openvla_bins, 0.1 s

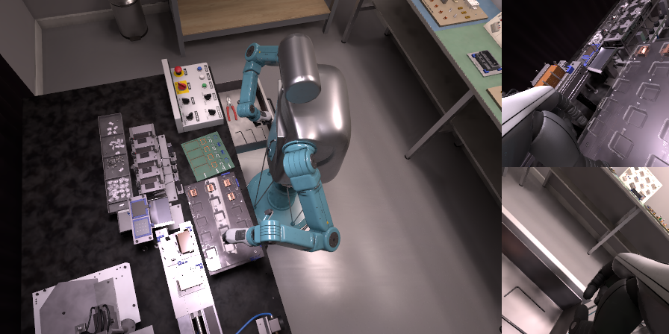R 60 -220 1742, -6 44 89, 94 -27 19, 4, tips 18 33 106, 18 61 107, 6 44 74. L -55 274 1227, -6 44 89, 100 6 4, 39, tips 15 -10 124, 15 -84 125, 6 -44 74. Base. Camera 1634, 6 -44 -89

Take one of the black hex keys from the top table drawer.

127 134 141 128 128 128 11 128 128 128 128 128 128 128 128 128 128 128 128 128 128 128 104 128 128 128 128 128 128 128 128 128 128 128 128
